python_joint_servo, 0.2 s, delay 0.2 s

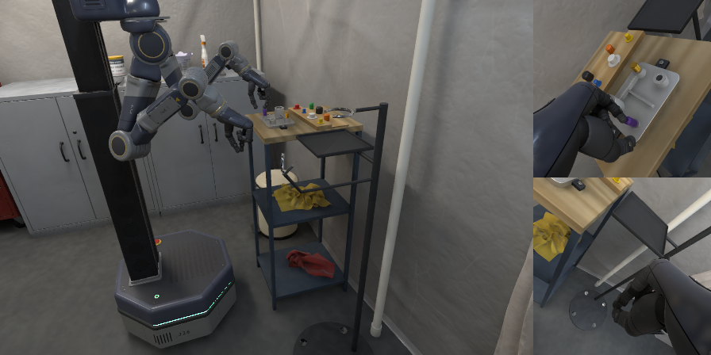R joints -4 -19 48 138 36 -91 -26, 287 -312 873, 0 0 -100, 100 0 0, 0, tips 14 38 123, 18 49 125, 6 44 68, -10 41 61, -21 40 55. L joints -11 24 -17 111 6 -97 4, 448 17 910, 0 0 -100, -89 46 0, 11, tips 15 -28 125, 16 -65 125, 6 -44 74, -10 -40 66, -21 -39 60. Torso joints 555. Base. Camera 102 -1210 1231, 25 86 -45, 95 -30 -4
right.servo_j([-0.073, -0.337, 0.844, 2.414, 0.637, -1.594, -0.461])
right.gripper.move(0.000)
right.move_thumb(0.014, 0.038, 0.123)
right.move_index(0.018, 0.049, 0.125)
right.move_middle(0.006, 0.044, 0.068)
right.move_ring(-0.010, 0.041, 0.061)
right.move_little(-0.021, 0.040, 0.055)
left.servo_j([-0.184, 0.425, -0.303, 1.942, 0.108, -1.695, 0.074])
left.gripper.move(0.011)
left.move_thumb(0.015, -0.028, 0.125)
left.move_index(0.016, -0.065, 0.125)
left.move_middle(0.006, -0.044, 0.074)
left.move_ring(-0.010, -0.040, 0.066)
left.move_little(-0.021, -0.039, 0.060)
torso.move(0.555)
base.move(0.000, 0.000, 0.000)

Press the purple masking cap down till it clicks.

right.servo_j([-0.078, -0.329, 0.844, 2.412, 0.629, -1.599, -0.459])
right.move_thumb(0.015, 0.041, 0.122)
right.move_index(0.018, 0.050, 0.125)
right.move_ring(-0.010, 0.040, 0.061)
right.move_little(-0.021, 0.040, 0.056)
left.servo_j([-0.177, 0.371, -0.308, 1.916, 0.094, -1.622, 0.060])
left.gripper.move(0.012)
left.move_thumb(0.016, -0.028, 0.124)
left.move_index(0.015, -0.066, 0.125)
left.move_ring(-0.010, -0.040, 0.065)
